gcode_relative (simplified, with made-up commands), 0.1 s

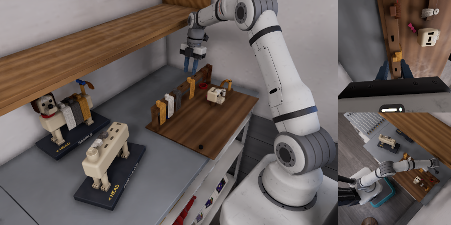R 647 -221 177, 1 16 -99, -99 -16 -4, 32. Base. Camera -21 564 699, 58 -56 -60, -71 -71 -2

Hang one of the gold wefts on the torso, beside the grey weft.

G91 G1 X0.0 Y0.4 Z-3.6 A0.0 B0.0 C0.0 S25.8
